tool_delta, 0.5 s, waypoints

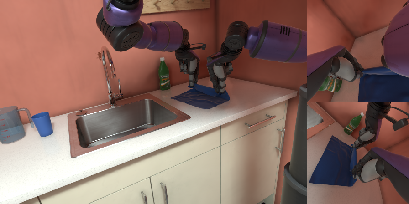R 333 334 1000, 18 97 14, -21 -10 97, 0, tips 27 70 219, 42 88 220, 11 89 220, -17 75 98, -39 73 89. L 216 333 1179, -2 100 4, -46 3 -89, 0, tips 25 -66 219, 42 -85 219, 11 -84 218, -18 -75 98, -39 -73 89. Camera 1306, -4 35 94, 99 12 0

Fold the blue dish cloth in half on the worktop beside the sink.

R555463474502509466500t502526491i496489496m499489494r500499500l501500500 L469572489481497503500t503473491i497510496m499508496r500500500l501501501
